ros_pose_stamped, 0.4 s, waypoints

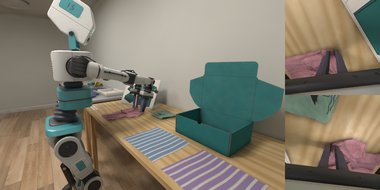R 550 -37 28, -25 10 -96, -95 -20 23, 17. L 551 86 29, -24 -11 -96, 96 -16 -22, 18. Base. Camera -85 -1043 405, 53 83 -20, 84 -54 0
right_pose: {position: {x: 0.5500, y: -0.0367, z: 0.0282}, orientation: {x: 0.765, y: -0.629, z: -0.130, w: 0.041}}
right_gripper: {position: 0.0170}
left_pose: {position: {x: 0.5513, y: 0.0864, z: 0.0285}, orientation: {x: -0.752, y: -0.646, z: 0.128, w: 0.037}}
left_gripper: {position: 0.0183}
base: {forward: 0.0000, left: 0.0000, turn_left: 0.000}

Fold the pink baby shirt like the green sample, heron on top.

right_pose: {position: {x: 0.5561, y: -0.0361, z: 0.0304}, orientation: {x: 0.767, y: -0.630, z: -0.114, w: 0.028}}
right_gripper: {position: 0.0259}
left_pose: {position: {x: 0.5576, y: 0.0871, z: 0.0312}, orientation: {x: -0.753, y: -0.647, z: 0.115, w: 0.027}}
left_gripper: {position: 0.0264}
base: {forward: 0.0001, left: 0.0000, turn_left: 0.000}
